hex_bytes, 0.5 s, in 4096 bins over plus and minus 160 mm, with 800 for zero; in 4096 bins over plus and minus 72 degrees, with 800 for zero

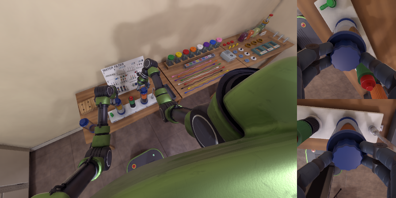R -42 764 535, 0 100 0, 80 1 60, 38, tips 0 -28 146, 12 27 147, -12 27 147. L -252 763 429, 0 100 0, 12 0 99, 39, tips 0 28 145, 12 -27 147, -12 -28 146. Base. Camera 1009, 0 87 50, 100 0 0

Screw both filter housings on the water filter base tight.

80E8068097FB800E59D6E8008F87A48007417C78007417BD7EA7F6806809802E60D698007457C08008777DA80086F7E4800800800
